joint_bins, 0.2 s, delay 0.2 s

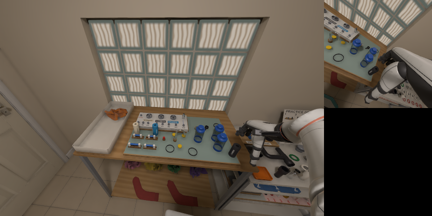R joints 36 -24 127 13 58 -65, 437 -158 229, 0 0 -100, 100 0 0, 136, tips 21 -16 175, 30 148 177, 6 149 178, -18 150 173, -40 147 146. Torso joints 494. Base. Camera 26 174 697, 80 16 -58, 19 -98 0

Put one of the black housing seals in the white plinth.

128 128 128 128 128 128 255 128 128 128 128 128 128 128 128 128 128 128 128 128 128 128 128 140 153 124
